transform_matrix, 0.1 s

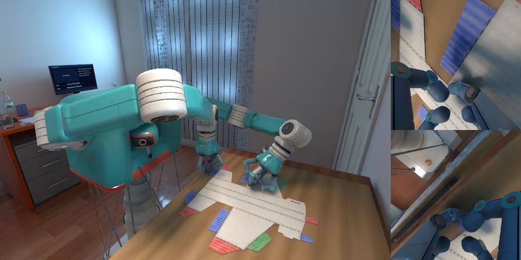R 317 65 822, 0 1 -100, 100 -3 0, 7, tips 0 -1 124, 19 0 91, 0 19 91, -19 0 91. L 484 57 817, -49 -31 -81, 17 88 -44, 1, tips 0 -5 120, 19 0 91, 0 -19 91, -19 0 91. Base. Camera 615 -522 1220, -48 81 -34, 87 50 -3
right matrix: 0.029 1.000 0.001 0.317 1.000 -0.029 0.012 0.065 0.012 0.000 -1.000 0.822; gripper: 0.007; thumb: 0.000 -0.001 0.124; index: 0.019 0.000 0.091; middle: 0.000 0.019 0.091; ring: -0.019 0.000 0.091
left matrix: -0.855 0.168 -0.492 0.484 0.351 0.884 -0.309 0.057 0.383 -0.437 -0.814 0.817; gripper: 0.001; thumb: 0.000 -0.005 0.120; index: 0.019 0.000 0.091; middle: 0.000 -0.019 0.091; ring: -0.019 0.000 0.091
base: 0.000 0.000 0.000

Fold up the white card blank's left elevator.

right matrix: 0.025 0.999 0.023 0.331 1.000 -0.026 0.009 0.063 0.009 0.023 -1.000 0.818; index: 0.020 0.000 0.091; middle: 0.000 0.020 0.091; ring: -0.020 0.000 0.091
left matrix: -0.854 0.166 -0.494 0.484 0.349 0.886 -0.306 0.056 0.387 -0.433 -0.814 0.812; gripper: 0.012; thumb: 0.000 0.006 0.126
